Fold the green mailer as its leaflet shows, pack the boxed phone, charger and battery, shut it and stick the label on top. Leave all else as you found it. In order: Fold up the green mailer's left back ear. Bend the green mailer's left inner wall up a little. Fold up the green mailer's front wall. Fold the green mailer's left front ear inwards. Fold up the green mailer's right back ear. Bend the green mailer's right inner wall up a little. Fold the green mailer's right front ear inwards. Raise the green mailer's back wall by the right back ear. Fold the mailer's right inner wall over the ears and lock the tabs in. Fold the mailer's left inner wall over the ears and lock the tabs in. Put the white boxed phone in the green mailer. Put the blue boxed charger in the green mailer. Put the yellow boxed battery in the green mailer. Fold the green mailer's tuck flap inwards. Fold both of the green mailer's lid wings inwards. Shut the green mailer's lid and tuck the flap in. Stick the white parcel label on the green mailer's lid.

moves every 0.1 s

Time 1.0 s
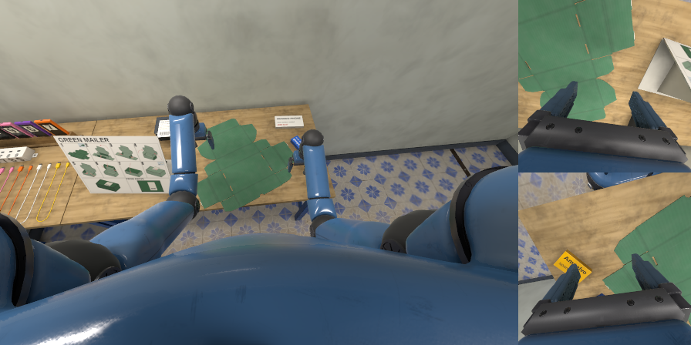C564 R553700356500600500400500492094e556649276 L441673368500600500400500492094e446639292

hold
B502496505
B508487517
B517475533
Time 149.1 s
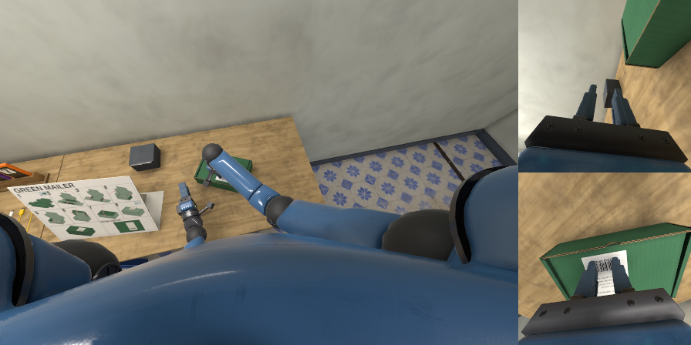C564 R463702347502600507403500525028e521637289 L421691332460506591498600492030e454645212

hold
hold
hold
R501498501
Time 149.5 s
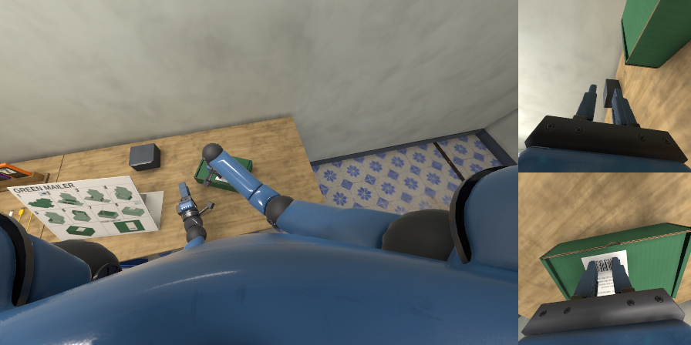C564 R464702347502600507403500525028e521637289 L421691332460507591498600492030e454645212

R503488500
R515474499504500499500
R531468496507500498522
R544474493509500498500
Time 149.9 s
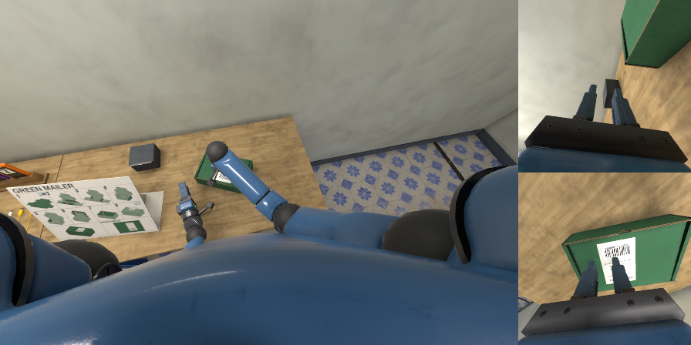C564 R473691345503599514403500525028e527642283 L421692332460507591498600492030e455645211

R550483492510500498500
R553489493510500497500
R552492494509500497500
R543496495507500497500
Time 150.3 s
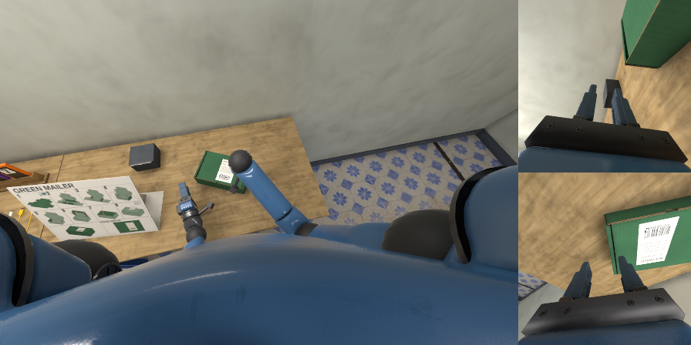C564 R495686342506596527403499525050e542649270 L421691332460507591498600492030e455645212

R532498496504501498500
R517499498502501499500
R506500499501500499500
hold
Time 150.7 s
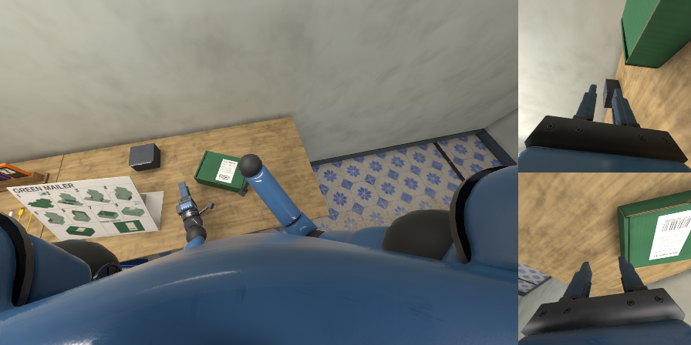C564 R501686341508595530403500525050e548651265 L421692332460507591498600492030e455645212

hold
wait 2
R500499500
hold
hold
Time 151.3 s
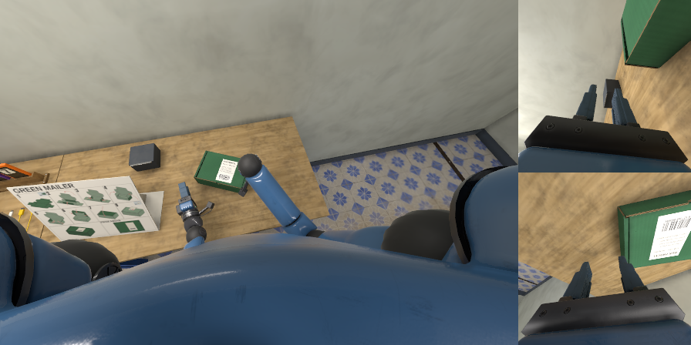C564 R501686341508595530403500525050e548650265 L421692332460507591498600492030e455645212

hold
hold
hold
hold
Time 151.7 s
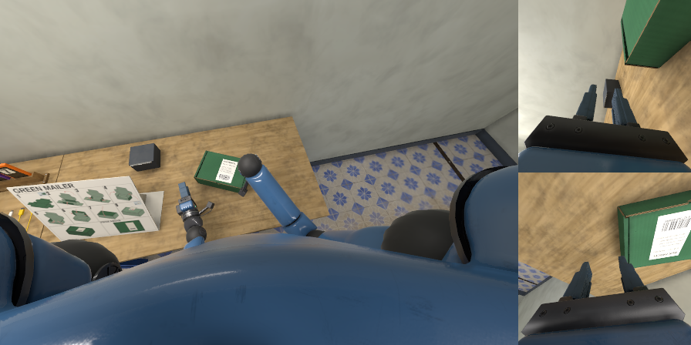C564 R501686341508595530403500525050e548650265 L421692332460507591498600492030e455645211

hold
hold
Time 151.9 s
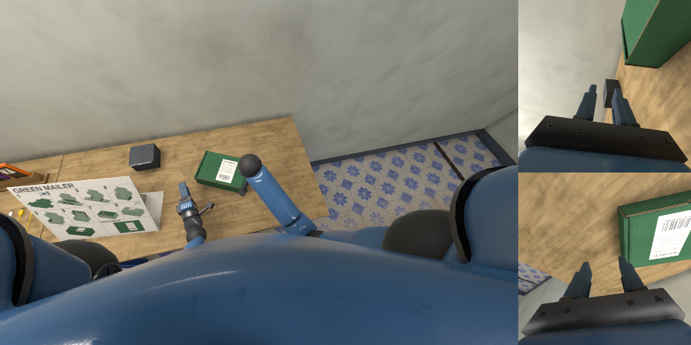C564 R501686341508595530403500525050e548650265 L421692332460507591498600492030e455645212

hold
hold
R500500500
done
